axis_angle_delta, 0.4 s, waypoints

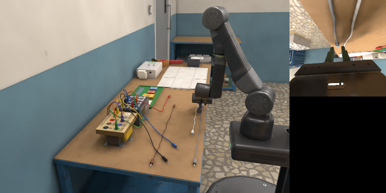R 327 -234 29, -1 -76 -65, 100 -1 -1, 23. Base. Camera 294 1139 628, 25 -89 -38, -96 -26 -3

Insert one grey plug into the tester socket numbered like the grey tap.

position: 0.0 -0.5 -1.6; rotation: -0.09 -0.78 0.61 0.1
base: 0.0 0.0 0.0
